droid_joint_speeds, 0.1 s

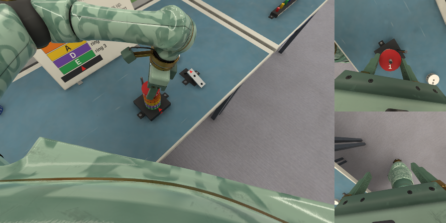R joints 130 92 -125 124 -127 108 -124, 340 -423 187, 0 0 -100, -84 -54 0, 110. L joints 83 25 -90 108 129 -135 -125, 392 125 121, -7 30 -95, 98 19 -1, 56. Torso joints 347. Base. Head 12 64. Camera 123 13 542, 42 9 -90, 22 -98 0

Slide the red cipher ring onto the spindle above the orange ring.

[0.00, 0.00, 0.00, 0.00, 0.00, 0.00, 0.00, 0.00, -0.10, -0.01, 0.01, -0.04, -0.13, 0.03, -0.05, 0.58, 0.000, 0.000, 0.000, 0.00, 0.00, 0.00]
